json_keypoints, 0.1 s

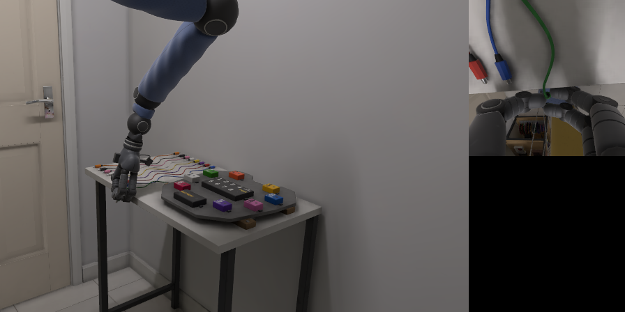R 579 -220 804, -19 19 -96, -55 -83 -6, 0, tips 0 -12 158, 15 14 161, -15 5 157. Base. Camera -452 -1096 1335, 88 39 -27, 42 -91 6
{"arm": {"points": [601.7, -243.4, 919.7, 584.7, -211.7, 804.8, 573.7, -228.4, 803.6], "thumb": [0.0, -12.4, 158.1], "index": [15.2, 13.5, 160.6], "middle": [-15.2, 5.4, 157.0]}, "base": [0.0, 0.0, 0.000]}

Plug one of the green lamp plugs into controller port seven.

{"arm": {"points": [598.8, -241.4, 968.3, 581.5, -209.7, 853.4, 570.5, -226.3, 852.2], "thumb": [0.0, -7.2, 154.9], "index": [15.2, 5.9, 156.4], "middle": [-15.2, 4.9, 156.8]}, "base": [0.0, 0.1, 0.001]}
